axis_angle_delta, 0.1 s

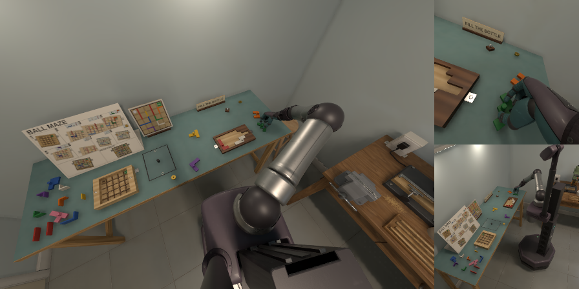R 585 -307 28, -6 32 -94, 98 17 0, 13, tips 15 27 124, 15 66 125, 7 43 75, -10 40 66, -21 39 60. Base. Camera 11 137 791, 53 -11 -84, -21 -98 0

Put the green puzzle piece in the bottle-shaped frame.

position: 0.0 0.0 0.0; gripper: 0.6; thumb: 0.0 0.5 0.0; index: 0.0 -0.4 0.0; middle: 0.0 0.0 0.0; ring: 0.0 0.0 0.0; little: 0.0 0.0 0.0
